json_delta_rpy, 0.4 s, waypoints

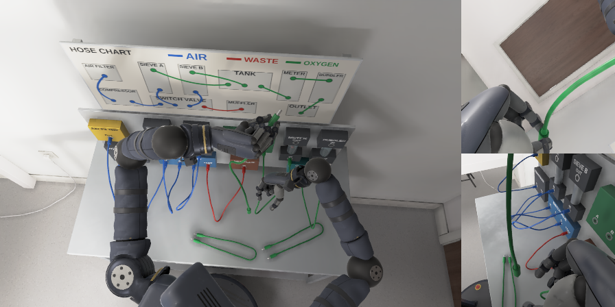R 447 -13 385, -57 -2 -82, 28 93 -22, 21, tips 15 22 124, 15 72 125, 7 43 75, -10 40 67, -22 39 60. L 483 31 801, 94 -34 0, 34 94 0, 2, tips 17 -34 123, 17 -56 125, 6 -45 63, -10 -43 56, -22 -42 51. Base. Camera 116 -62 1442, 37 20 -91, 46 -89 -1

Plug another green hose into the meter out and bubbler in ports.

{"right": {"position": {"x": -20.4, "y": 33.6, "z": -29.1}, "rotation": {"roll": 0.6, "pitch": 6.5, "yaw": -4.7}, "thumb": {"thumb_x": 0.1, "thumb_y": -0.2, "thumb_z": 0.0}, "index": {"index_x": -0.2, "index_y": 0.2, "index_z": 0.0}, "middle": {"middle_x": 0.0, "middle_y": 0.0, "middle_z": 0.1}, "ring": {"ring_x": 0.0, "ring_y": 0.0, "ring_z": 0.1}, "little": {"little_x": 0.2, "little_y": 0.0, "little_z": 0.1}}, "left": {"position": {"x": -0.9, "y": -0.9, "z": 0.3}, "rotation": {"roll": 0.1, "pitch": 0.7, "yaw": 0.4}, "grip": 0.00, "thumb": {"thumb_x": 4.0, "thumb_y": -28.0, "thumb_z": -13.0}, "index": {"index_x": 4.9, "index_y": 27.1, "index_z": -14.1}, "middle": {"middle_x": -0.1, "middle_y": 0.0, "middle_z": -0.1}, "ring": {"ring_x": 0.5, "ring_y": 1.2, "ring_z": 0.4}, "little": {"little_x": 0.4, "little_y": 0.0, "little_z": -0.1}}, "base": {"forward": 0.0, "left": 0.0, "turn_left": -0.1}}
